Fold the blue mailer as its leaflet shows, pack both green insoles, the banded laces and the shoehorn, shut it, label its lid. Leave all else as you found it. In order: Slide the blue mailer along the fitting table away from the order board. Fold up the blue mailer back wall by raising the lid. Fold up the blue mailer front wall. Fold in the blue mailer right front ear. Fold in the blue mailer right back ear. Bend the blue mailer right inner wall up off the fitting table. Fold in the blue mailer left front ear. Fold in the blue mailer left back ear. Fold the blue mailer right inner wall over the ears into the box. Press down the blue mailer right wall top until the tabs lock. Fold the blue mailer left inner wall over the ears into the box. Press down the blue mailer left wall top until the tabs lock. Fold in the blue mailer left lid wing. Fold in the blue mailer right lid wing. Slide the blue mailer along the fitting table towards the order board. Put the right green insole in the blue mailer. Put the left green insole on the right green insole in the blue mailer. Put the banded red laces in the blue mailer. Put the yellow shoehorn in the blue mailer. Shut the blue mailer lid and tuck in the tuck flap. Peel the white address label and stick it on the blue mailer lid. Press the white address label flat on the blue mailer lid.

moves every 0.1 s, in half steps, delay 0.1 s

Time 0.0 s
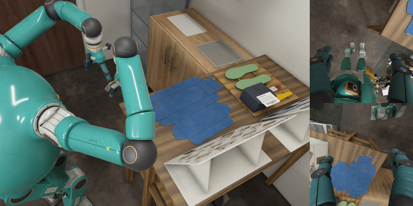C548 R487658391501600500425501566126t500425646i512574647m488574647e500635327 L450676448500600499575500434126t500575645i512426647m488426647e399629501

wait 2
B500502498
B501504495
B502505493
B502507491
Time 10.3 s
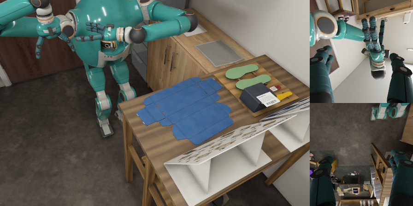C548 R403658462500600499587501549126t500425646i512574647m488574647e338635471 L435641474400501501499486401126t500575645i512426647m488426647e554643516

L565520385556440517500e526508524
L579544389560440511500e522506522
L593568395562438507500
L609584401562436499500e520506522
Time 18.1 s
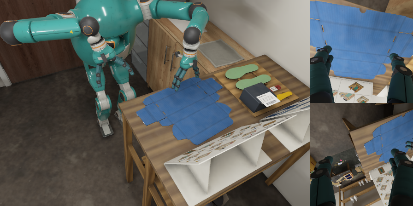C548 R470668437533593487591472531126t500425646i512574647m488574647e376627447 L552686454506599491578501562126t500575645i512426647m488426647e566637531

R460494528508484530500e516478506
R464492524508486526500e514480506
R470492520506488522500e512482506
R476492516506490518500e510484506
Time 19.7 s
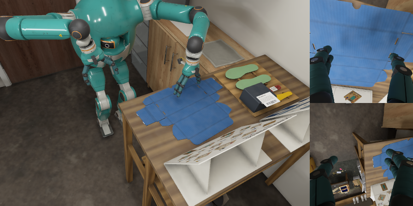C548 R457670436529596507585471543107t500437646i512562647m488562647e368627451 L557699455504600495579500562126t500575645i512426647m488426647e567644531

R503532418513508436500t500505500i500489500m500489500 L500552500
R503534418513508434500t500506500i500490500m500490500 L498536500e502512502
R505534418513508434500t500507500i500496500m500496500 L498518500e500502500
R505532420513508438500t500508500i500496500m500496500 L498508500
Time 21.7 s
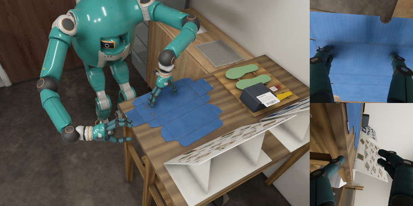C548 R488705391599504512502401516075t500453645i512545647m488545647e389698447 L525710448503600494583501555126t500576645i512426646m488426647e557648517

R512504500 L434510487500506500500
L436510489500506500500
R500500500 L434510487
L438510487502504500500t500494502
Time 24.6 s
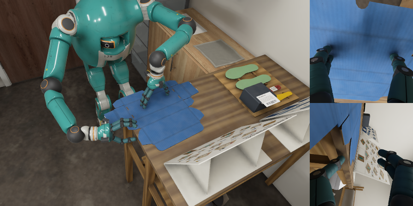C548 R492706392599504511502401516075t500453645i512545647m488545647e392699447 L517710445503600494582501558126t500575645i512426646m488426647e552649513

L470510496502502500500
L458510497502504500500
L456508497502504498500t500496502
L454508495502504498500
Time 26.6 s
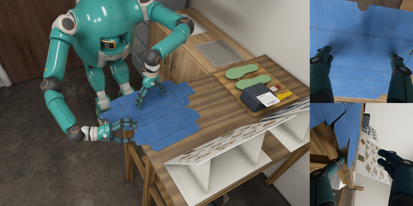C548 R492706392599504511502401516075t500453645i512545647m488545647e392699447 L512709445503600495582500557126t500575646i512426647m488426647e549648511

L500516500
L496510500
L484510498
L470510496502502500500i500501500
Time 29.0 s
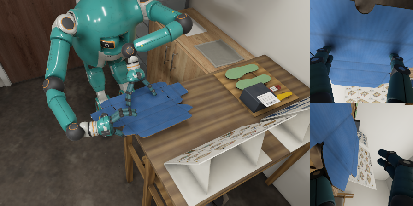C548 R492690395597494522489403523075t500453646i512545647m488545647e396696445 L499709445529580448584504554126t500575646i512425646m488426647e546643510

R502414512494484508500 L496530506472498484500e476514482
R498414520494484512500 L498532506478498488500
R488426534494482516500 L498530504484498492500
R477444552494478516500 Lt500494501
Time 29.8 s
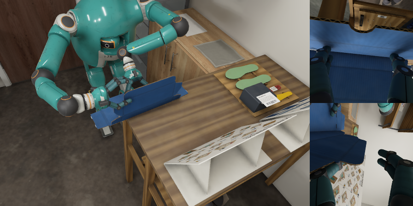C548 R485666414586514549499404529071t500457646i512545647m488545647e390680440 L499710446540560431585505553126t500575645i512425646m488426647e541645506

R469526576504482524500 Li500506502
R471540572504486522500t500498500
R475548564502488520500t500497500
R479548552502492516500t500496500e464506510
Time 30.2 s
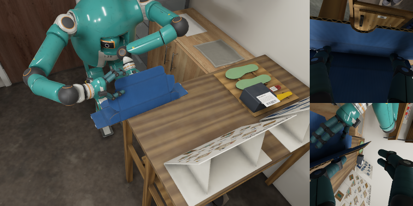C548 R478672431577526559512405527071t500457646i512545647m488545647e381680442 L498709446540561431585505553126t500575645i512425646m488426647e541645506

R486538534502494512500 Li500506502
R498510504502498502500t500495500 Lt500495503
R512478474500502494500
R523456444498508484500t500495500
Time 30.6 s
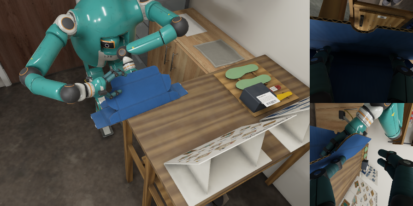C548 R476677436574529561516405527073t500455646i512545647m488545647e376681443 L498709446540561431584505553126t500575646i512426646m488426647e541645506

R531450424498512478500
R535458404498518474500e552492487
R527474396500524474500e542494491 Lt500496501
R487500400508530486500
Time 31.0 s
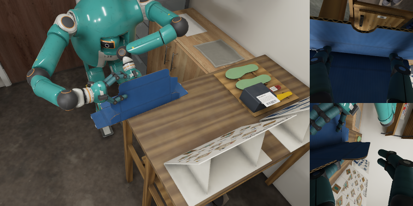C548 R483667419583518553503404528077t500451646i512545647m488545647e385680441 L498709446540561431584505553126t500574646i512426646m488426647e541645506

R441524417516534500500t500500499 Li500506502
R403536443510536502500t500501500
R388538479498532500500e369522546 L502516500504500504500t500497501
R394540521488524498500t500502500e361520562 L502502500512498508500
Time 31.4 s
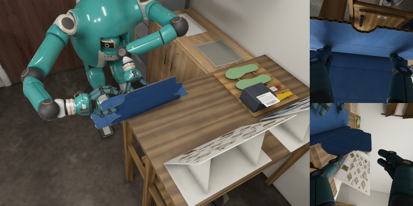C548 R469672403594512532506402521077t500451645i512545647m488545647e377682443 L498709446540561432584505553126t500575646i512426646m488426647e541645506

R411542557486514496500 L504488500522498514500
R433542585484506496500e399538579 L506482492530500520500
R449542605484500496500 L508484484538500524500t500501499i500500501
R455542611484496496500 L510490482544500525500t500503499i500496499
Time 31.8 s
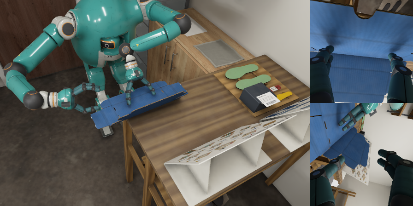C548 R451680417597513521506405531075t500453645i512545647m488545647e350688458 L499707445533576444584504555126t500572647i512431648m488426647e544642509

R459542611484494498500 L512494480546500527500
R473546610482494498500e443528581 L512494478544500527500
R491552612480496496500e457530579 L510496478544500527500i500498499
R523554602480500496500e477534560 L510498480542500523500
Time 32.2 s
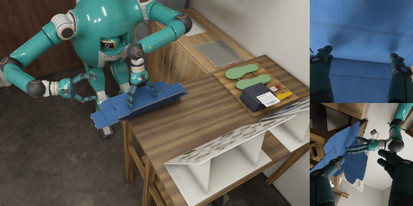C548 R444690440597515521504410544075t500453645i512545647m488545647e336694476 L501706441516595473583502556126t500575646i512427647m488426647e546643509

R553556591480502496500e496534536 L508500482536500520500
R567556583482502496500e506530518 L506516490524500514500
R563550573482502496500e512524506 L504524494510500508500
R551540557486502498500e512518500 L502530498
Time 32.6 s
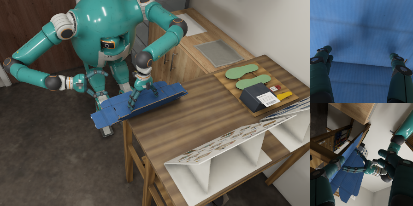C548 R455701459597514517502418557075t500453645i512545647m488545647e333701485 L502708439503600496583500556126t500575646i512426647m488426647e540647505

R534528540490502498500e510510496 L502528500
R518514522 L500518500
hold
hold
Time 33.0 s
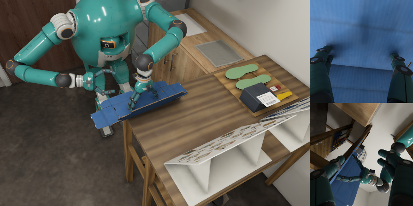C548 R461705467598514515501422562075t500453645i512545647m488545647e335704485 L502710439502600496583501556126t500576645i512426646m488426647e540649505

R500502496
Lt500498501
hold
R512504496 L502518500502500498500i500501500
R532512494 L502520500504500496500t500497501
R550516485 L500520500504500494500
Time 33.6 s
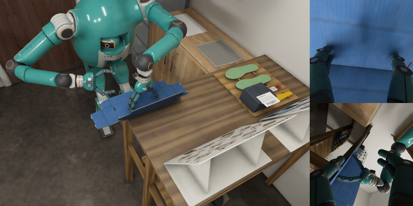C548 R462706467598514515502421562075t500453645i512545647m488545647e336704484 L502710439502600496583500556126t500576645i512425646m488426646e540649505

R562514475 L500520500
R556502473 Lt500498501i500502502
R538486480496500500500 Lm500502501
R522472486492502500500 Li500503502
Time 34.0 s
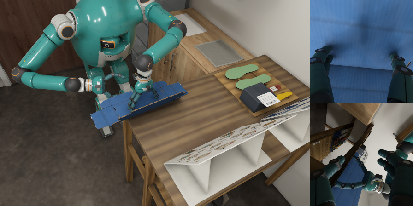C548 R474708463598514516501421562075t500453645i512545647m488545647e345707475 L502711439503600497583500556126t500575645i512425646m488425646e539649505

R516462492486502500500
R518458494482504502500e503442454
R524456486480506502500t500503501e509436448 Li500503501
R530462476478506502500e521454454
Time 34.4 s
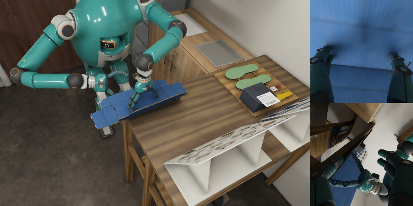C548 R478701462598516513503427568078t500450645i512545647m488545647e347700467 L502710439502600496583500556126t500576645i512425646m488426647e539649505

R534470466476506504500t500505501 Li500504502m500500499
R538480462476508504500 Li500504502m500499500
R541490457474508504500 L498530504504500496500
R541500457476506504500 Lt500497502i500505502m500499500
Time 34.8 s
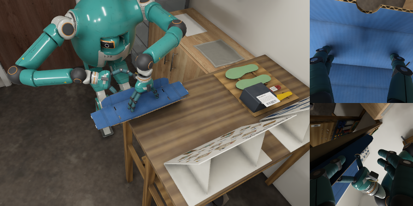C548 R483696457597522505510437577073t500455645i512545647m488545647e352694460 L503709438503600496583500556126t500576645i512425646m488427647e539648505

R538512460480502502500t500496501 Lt500496502
R524516472488500500500t500495501 Lm500501500
R514510486t500494501 Li500506502
R502500500500500498500t500492500 Lm500501500
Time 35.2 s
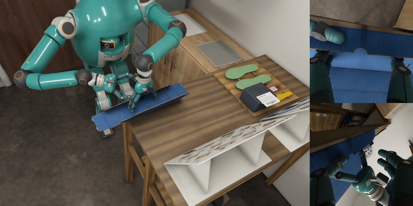C548 R489698450597525500514447583069t500459646i512545647m488545647e359697456 L503710438503600496583500556126t500576646i512424646m488425646e539649504

R486490516508498498500t500490500 Li500507503
R466490532518494494500t500490500 Lt500496501i500508503
R447502545530490492500t500490500e438478531 Lm500502501
R447508543532488490500t500492499e443498543 Li500509504
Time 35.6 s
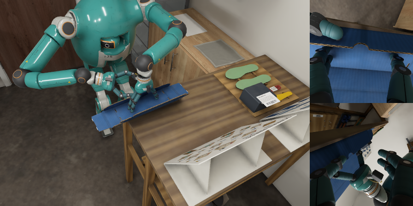C548 R486696454597522503511442581073t500455646i512545647m488545647e356695458 L503711438503600496583500556126t500575646i512424646m488425646e539649504

R468504524520492492500t500498499
Rt500503500 Li500510504
R500502500t500505500 Lm500502501
hold
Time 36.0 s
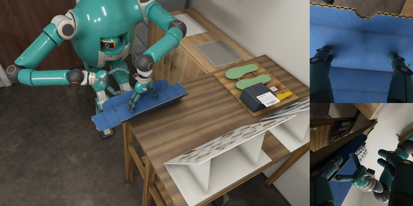C548 R479696460598517511504430571079t500449645i512545647m488545647e348695464 L503711438503600496583500556126t500576645i512424646m488425646e539649505

Li500510504
R486496496508502502500t500494500i500508500m500508500 L498518504t500495502i500511504m500502501
R448482489524504506500t500485500i500516500m500516500 L498512504502500498500
R414472481542506511500t500476500i500524500m500524500 L498508504502500500500
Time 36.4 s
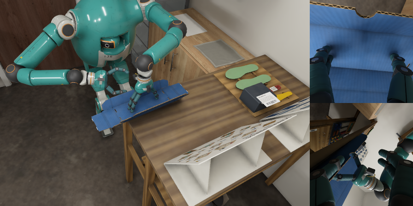C548 R476696459598517510506427568081t500450645i512549647m488549647e347694464 L503710438503600496583500556126t500576645i512425646m488426647e539649505

R404468475554508513500t500480501i500521500m500521500 L498508504i500511503
R412472463562510513500i500514499m500514499 L504508508
R429482447568514515500t500495500 L516510516t500495502m500501500
R443490437572516517500t500496499i500502500m500502500 L528510524i500507502m500500499
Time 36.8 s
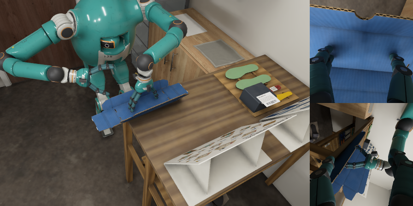C548 R457690452597522512517407533126t500427646i512573647m488573647e334686474 L503710439502600496583501556126t500573646i512429648m488427647e540649505

R453494431574516519500t500498499e488450494 L534512530500498498500m500499499
R459498430572518519500e498462488 L538512532500498500500t500501500i500504501
R467502434570520519500e508488486 L538512532t500502500i500503501
R481510444570522521500e510486482 L538512532t500503499
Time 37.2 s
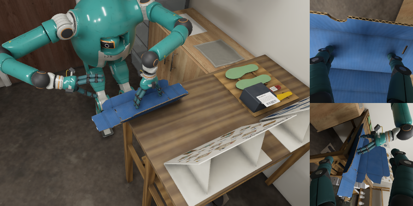C548 R447689438595529514531407478126t500425646i512574647m488574647e331678474 L509710445503600496583500556126t500571647i512430648m488427647e547648509

R503524458570528523500e518482474 L536512532500498500500t500503499i500502501
R526534472566532525500 L530512526t500503499i500502501
R542540481564534527500 Lt500503499
R546546485562534527500 L508510506i500502501
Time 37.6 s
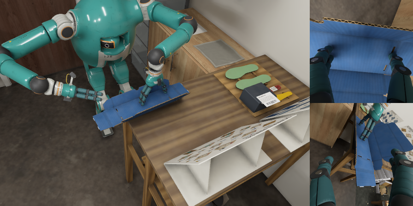C548 R449695430592538511534437430126t500425645i512574647m488574647e334674469 L515710450503600496582500557126t500573647i512428647m488427646e554648515

R548546487560534527500 Lt500503498
R544542487554532525500 Li500502501
R536532490544526521500 Li500502501
R524522494532518514500 Lt500502499i500502501
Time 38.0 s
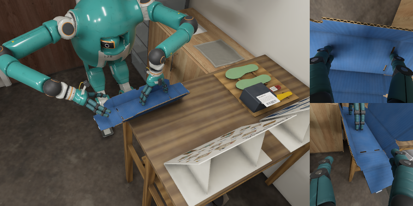C548 R458704428586550509523478405126t500425645i512574647m488574647e342667460 L515710450502600496582501557126t500575645i512427647m488427646e554648515

R512512498516510506500 Li500502501
hold
Lt500501500
hold
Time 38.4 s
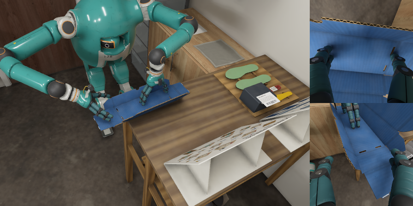C548 R461706427585552510518489402126t500425645i512574647m488574647e346667457 L515710450502600496582501557126t500576645i512427647m488427646e555648515

L502500502
L502480502e498480502
L502454502t500500501i500501500
L500430500t500499501i500499500
L496426494t500498501i500498499
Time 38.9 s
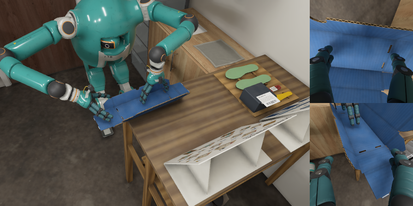C548 R461706427585552509518489402126t500425645i512574647m488574647e346667457 L516706450502600496582500557126t500577645i512428648m488427646e554645516

L488438482498500498500
L476458470496498496500t500499500
L465488456494498496500
L465518454
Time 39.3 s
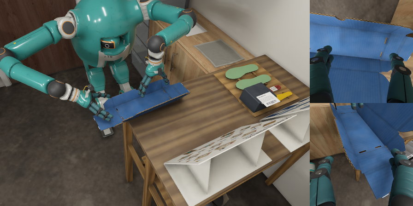C548 R461706427585552509518489402126t500425645i512574647m488574647e346667457 L513693447504600495582500558126t500575646i512426647m488427646e550639514

L478550470498500498500
L488568486500500500500e490530486
L486568488504500504500e486534484
L484556484506500504500e478528482
